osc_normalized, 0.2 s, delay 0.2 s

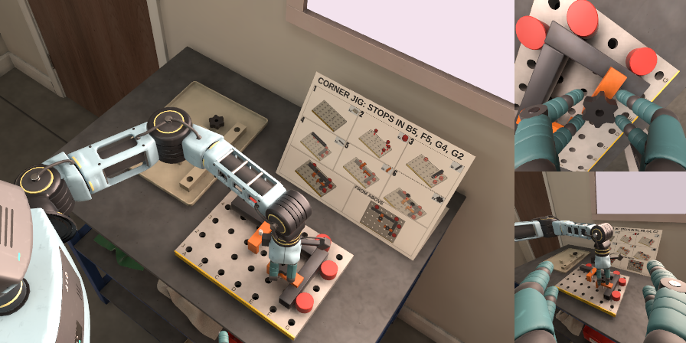R 439 -130 321, 31 94 -15, 95 -32 -2, 112, tips 19 -66 131, 19 66 131, -19 66 131, -19 -66 131. L 530 124 96, -1 0 -100, -26 -97 0, 39, tips 18 27 130, 19 -28 131, -19 -28 131, -19 28 131. Base. Camera 382 -401 1192, 10 58 -81, 99 -16 0

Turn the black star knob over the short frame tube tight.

[0.000, 0.000, 0.000, 0.000, 0.000, 0.000, -1.00, 0.000, 0.000, 0.000, 0.000, 0.000, 0.000, 0.000, 0.000, 0.000, 0.000, 0.000, 0.000, -0.001, 0.006, 0.002, 0.011, -0.003, 0.633, 0.30, 0.000, 0.000, 0.000, 0.000, 0.000, 0.000, 0.000, 0.000, 0.000, 0.000, 0.000, 0.000, 0.000, 0.000, 0.000]
